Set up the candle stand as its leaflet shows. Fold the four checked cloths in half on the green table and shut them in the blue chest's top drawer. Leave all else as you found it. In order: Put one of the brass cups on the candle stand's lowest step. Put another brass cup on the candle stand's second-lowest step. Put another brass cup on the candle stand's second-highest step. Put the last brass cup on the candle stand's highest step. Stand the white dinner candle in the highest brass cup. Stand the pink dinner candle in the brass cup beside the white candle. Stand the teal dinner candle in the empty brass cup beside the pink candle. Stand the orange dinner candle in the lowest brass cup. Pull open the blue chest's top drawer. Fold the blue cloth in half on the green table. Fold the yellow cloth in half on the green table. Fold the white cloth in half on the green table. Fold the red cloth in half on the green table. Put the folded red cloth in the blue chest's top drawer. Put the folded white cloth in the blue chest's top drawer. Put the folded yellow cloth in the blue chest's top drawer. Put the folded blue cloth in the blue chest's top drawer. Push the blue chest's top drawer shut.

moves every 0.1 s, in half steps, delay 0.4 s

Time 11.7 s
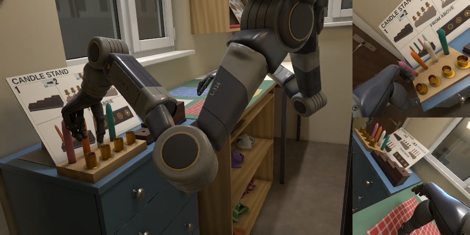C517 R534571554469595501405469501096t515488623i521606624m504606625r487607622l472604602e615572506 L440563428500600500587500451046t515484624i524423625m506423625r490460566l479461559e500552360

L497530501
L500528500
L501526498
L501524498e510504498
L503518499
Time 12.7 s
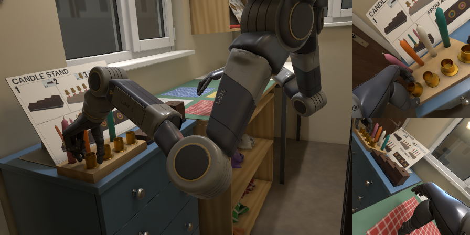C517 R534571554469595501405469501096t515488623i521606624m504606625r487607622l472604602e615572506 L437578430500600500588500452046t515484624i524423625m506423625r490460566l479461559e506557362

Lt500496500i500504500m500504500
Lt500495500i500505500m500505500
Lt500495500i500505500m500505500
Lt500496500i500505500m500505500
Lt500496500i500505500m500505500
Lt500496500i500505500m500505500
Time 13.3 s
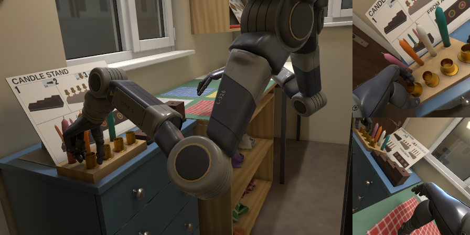C517 R534571554469595501405469501096t515488623i521606624m504606625r487607622l472604602e615572506 L437578430500600500588500452042t515482624i524425625m506425625r490460566l479461559e506558362

Lt500495500i500505500m500505500
Lt500495500i500505500m500505500
Lt500495500i500501500m500505500
Lt501490498i499505499m500505498
Lt502480494i498510497m500509496r500500497l500500498
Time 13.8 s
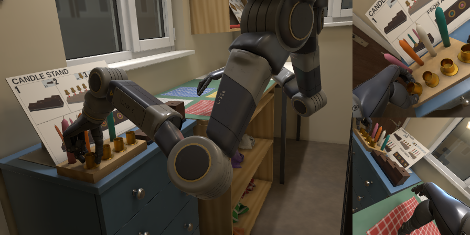C517 R534571554469595501405469501096t515488623i521606624m504606625r487607622l472604602e615572506 L437578430500600500588500452028t515475625i524433626m506433625r490460566l479461559e506558362

Lt503472489i498515495m500513493
Lr500500497l501500497
Lt502475491m499513495r500500497
Lt501480494i498512497m499510497l501499498
Lr500500497l500500498
Ll500500498
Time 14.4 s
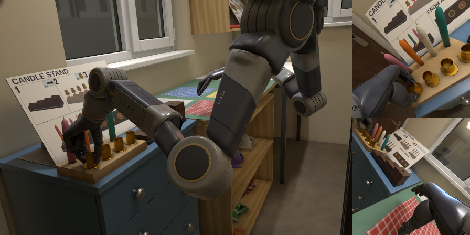C517 R534571554469595501405469501096t515488623i521606624m504606625r487607622l472604602e615572506 L437578430500600500588500452021t516472624i524435626m506436625r490460563l479461558e506558362

Lr500499497l500500498
L503496499
L503490499i498512496r500499498l500499498
L501486498
L501482498t502477492i498514495m500510495r500499499
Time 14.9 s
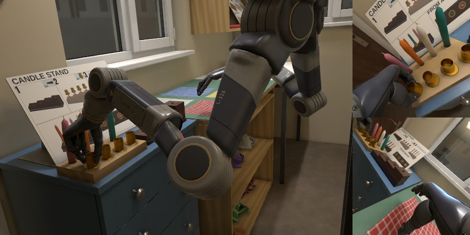C517 R534571554469595501405469501096t515488623i521606624m504606625r487607622l472604602e615572506 L437578430500600500588500452021t515472624i524435626m506437625r490460560l479460554e506558362

L503480499t502479493i498512496m500509496l500499499
L503480499r500499499
L503484499t503478493i497513496r500499499
L501486498t503475492i497514496m500510496r500499499
L500482500t503472490i497515495m500512495
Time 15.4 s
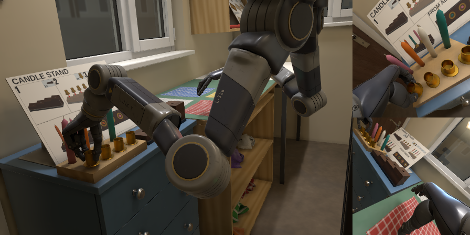C517 R534571554469595501405469501096t515488623i521606624m504606625r487607622l472604602e615572506 L437576430500600500588500452021t515472624i524435626m506437625r490459557l478459552e505557362

L502474501t503471489i497517494
L504456502
L506442507
L517450527
L527470547e468480519
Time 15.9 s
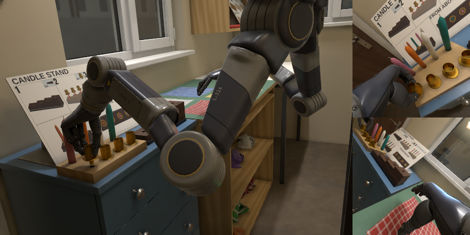C517 R534571554469595501405469501096t515488623i521606624m504606625r487607622l472604602e615572506 L437572430500600500588500452021t515472624i524435626m506437625r490457556l478458551e503555361

L534486556
L535494559
L537498560
L536498562
L534500561
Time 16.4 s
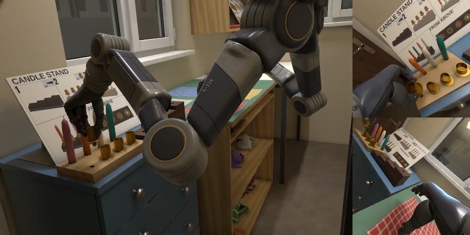C517 R534571554469595501405469502096t515488623i521606624m504606625r487607622l472604602e615572506 L440561436500600500588500452021t515472624i524435626m506437625r490457556l478458551e495549364

L535498559e481490539
L535498559e480488541
L535498559e482490547
L537500560e485492550
L535498559e486490551
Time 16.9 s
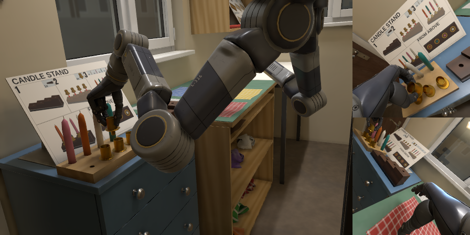C517 R534571554469595501405469501096t515488623i521606624m504606625r487607622l472604602e615572506 L450560453500600500588500452021t515472624i524435626m506437625r490457556l478458551e490549375

L534498561e487488553
L533500560
L527506562
L519512561
L513528554
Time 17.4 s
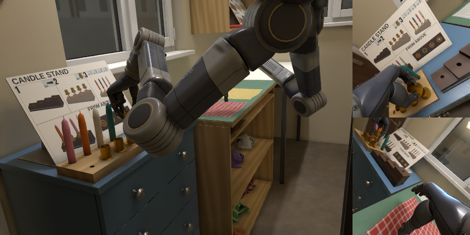C517 R534571554469595501405469502096t515488623i521606624m504606625r487607622l472604602e615572506 L459561470500600499588500452021t515472624i524435626m506437625r490457556l478458551e485546387

L508538543
L506536522
L503524503
L502510496
hold
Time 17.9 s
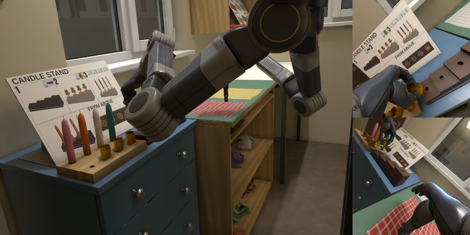C517 R534572554469595501405469502096t515488623i521606624m504606625r487607622l472604602e615572506 L465564487500600499588500452021t515472624i524435626m506437625r490457556l478458551e485544402

L501498498
hold
hold
hold
L499498497
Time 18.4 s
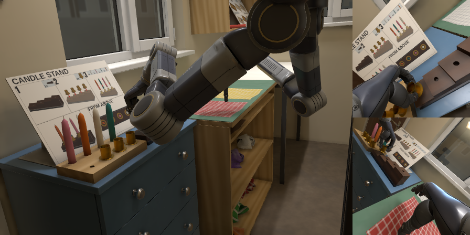C517 R534572554469595501405469501096t515488623i521606624m504606625r487607622l472604602e615572506 L466570490500600500588500452021t515472624i524435626m506437625r490457556l478458551e487546403

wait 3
L502498496
L502500496e495496496
L502504496
L499504497
L499506497
L501506498
L502506496
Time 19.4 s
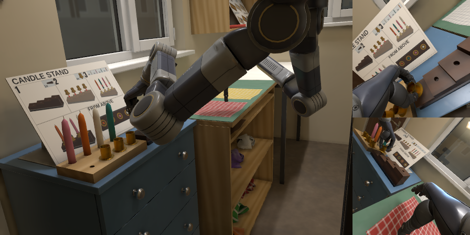C517 R534572554469595501405469502096t515488623i521606624m504606625r487607622l472604602e615572506 L466571490500600500588500452021t515472624i524435626m506437625r490457556l478458551e486546402

L502506496
L501506498
L501506498
L501506498
L501506498
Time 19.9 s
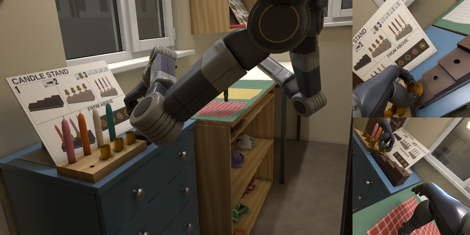C517 R534572554469595501405469501096t515488623i521606624m504606625r487607622l472604602e615572506 L465573489500600500588500452021t515472624i524435626m506437625r490457556l478458551e487547402

L501504498
L501504498
L501506498
L501506498
L501504498
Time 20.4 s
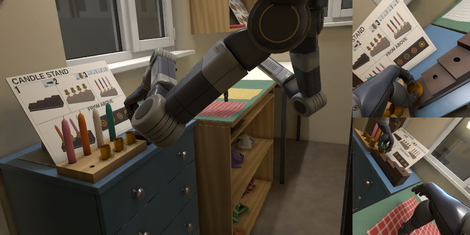C517 R534572554469595501405469501096t515488623i521606624m504606625r487607622l472604602e615572506 L465575489500600500588500452021t515472624i524435626m506437625r490457556l478458551e487548401

hold
hold
L501502498
L503504497
L503506497
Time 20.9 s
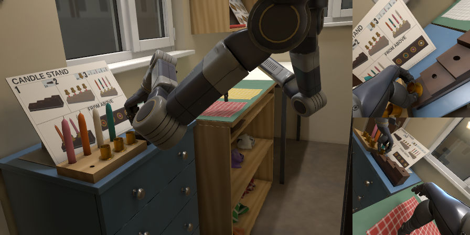C517 R534571554469595501405469501096t515488623i521606624m504606625r487607622l472604602e615572506 L465577490500600500588500452021t515472624i524435626m506437625r490457556l478458551e488549401

L501508498
hold
L503508497
hold
hold
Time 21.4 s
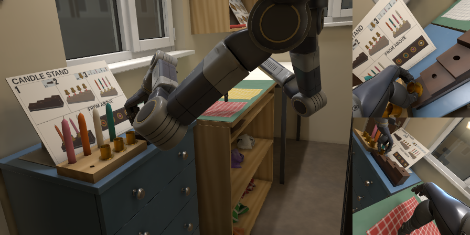C517 R534571554469595501405469501096t515488623i521606624m504606625r487607622l472604602e615572506 L465577489499600500588501452021t515472624i524435626m506437625r490457556l478458551e488549401

L503506497
L503502497
L503500497
L503498499
hold
L502498496
L502498496
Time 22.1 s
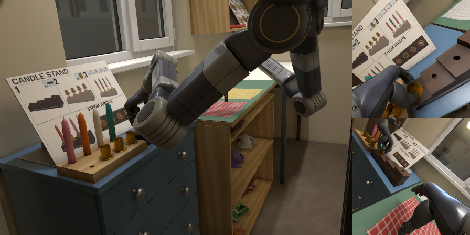C517 R534572554469595501405469502096t515488623i521606624m504606625r487607622l472604602e615572506 L465577489499600500588501452020t515472624i524435626m506437625r490457556l478458551e488549401

hold
Lt503475492i498515495m500510496
L501496498t502481494i499512496m500507497
Lt502485496i499510497m500505499
L501494498t502488497i498509497m500504499
L501492498t502490498i498508498m500503499
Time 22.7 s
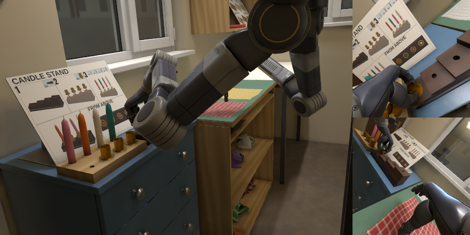C517 R534571554469595501405469501096t515488623i521606624m504606625r487607622l472604602e615572506 L465577489500600500588500452020t515472624i524435626m506437625r490457556l478458551e488549401

Lt502491498i499507498
L503494499t501492498i499506498m500502499
Lt501493499r500500501l501500501
Li499505499r500500502
L501498498t501493499l501501502
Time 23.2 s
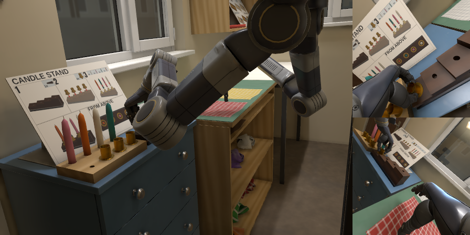C517 R534572554469595501405469501096t515488623i521606624m504606625r487607622l472604602e615572506 L465576489500600500588500452022t515473625i524435626m506437626r490457556l478458551e488549401

Lt501494499m500501500r500501502
Lt501491497i498506498m500502499r500501502l500501502
L501496498t502481495i498511497m500507498
L501494498t503471490i497516495m499512495r499500500
L501492498t504469488i497518494m499514494r499499498l500499498
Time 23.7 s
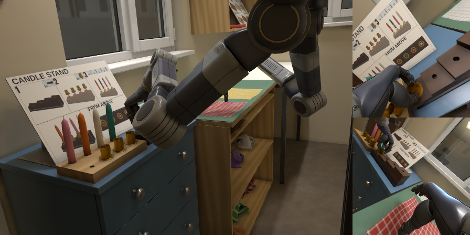C517 R534572554469595501405469501096t515488623i521606624m504606625r487607622l472604602e615572506 L466576489500600500588500452023t515473625i524435626m506437625r490457557l479459552e488549401

L501490498t504469488i497520493m499514494
L501488498r500499498
L501488498l500499499
L502490496m501512495r500499499
L502490496
